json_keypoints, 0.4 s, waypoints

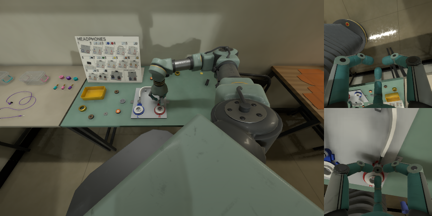R 409 -318 43, 0 0 -100, -83 -56 0, 25, tips 0 -21 133, 18 10 133, -18 10 133. L 314 369 199, 0 0 -100, 42 91 0, 22, tips 0 19 133, 17 -10 132, -17 -9 133. Base. Head -41 55. Camera 78 -47 585, 42 -37 -82, -66 -75 0
{"right": {"points": [408.7, -317.4, 162.8, 427.3, -305.0, 42.7, 389.8, -330.6, 42.9], "thumb": [0.0, -20.8, 133.0], "index": [18.1, 10.4, 132.9], "middle": [-17.8, 10.0, 132.6]}, "left": {"points": [314.4, 369.4, 319.4, 323.3, 388.5, 199.4, 305.3, 350.2, 199.4], "thumb": [0.0, 19.1, 132.6], "index": [16.7, -9.5, 132.4], "middle": [-16.7, -9.3, 132.9]}, "base": [0.0, 0.0, 0.000], "head": [-0.718, 0.967]}

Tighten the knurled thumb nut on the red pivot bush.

{"right": {"points": [408.9, -317.2, 163.1, 408.0, -295.2, 43.0, 410.4, -340.2, 43.2], "thumb": [0.0, -20.7, 133.0], "index": [18.2, 10.5, 133.0], "middle": [-18.2, 10.0, 132.7]}, "left": {"points": [314.6, 369.4, 319.3, 323.4, 388.6, 199.3, 305.4, 350.2, 199.4], "thumb": [0.0, 18.1, 132.7], "index": [16.8, -9.6, 132.4], "middle": [-16.4, -9.1, 132.8]}, "base": [0.0, -0.2, 0.000], "head": [-0.716, 0.967]}
